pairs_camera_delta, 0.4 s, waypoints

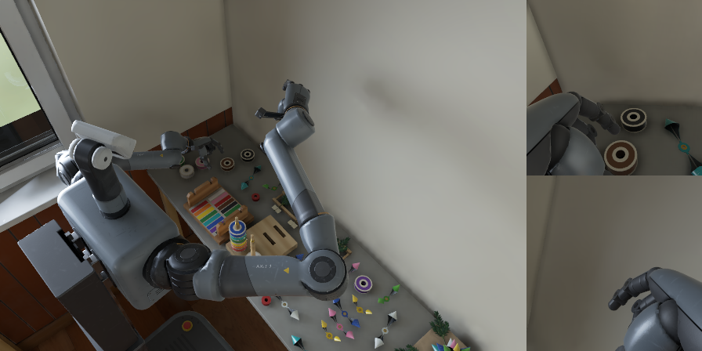R 57 -206 1268, -24 6 97, 38 -91 15, 48, tips 17 2 124, 27 90 125, 6 44 75, -13 41 66. L -195 -69 1803, 45 67 59, -39 74 -55, 48, tips 17 -3 124, 27 -90 125, 6 -44 74, -13 -40 67. Camera 1479, -1 -62 -78

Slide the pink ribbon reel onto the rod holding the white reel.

R: position x=+0 y=+0 z=+0 grip=+1 thumb thumb_x=+0 thumb_y=+0 thumb_z=+0 index index_x=+0 index_y=+0 index_z=+0 middle middle_x=+0 middle_y=+1 middle_z=-1 ring ring_x=+0 ring_y=+0 ring_z=+0 | L: position x=-57 y=-5 z=+73 rotation rx=-1.6 ry=-15.4 rz=-20.9 grip=+1 thumb thumb_x=+0 thumb_y=+0 thumb_z=+0 index index_x=+0 index_y=+0 index_z=+0 middle middle_x=+0 middle_y=+0 middle_z=+0 ring ring_x=+0 ring_y=+0 ring_z=-1
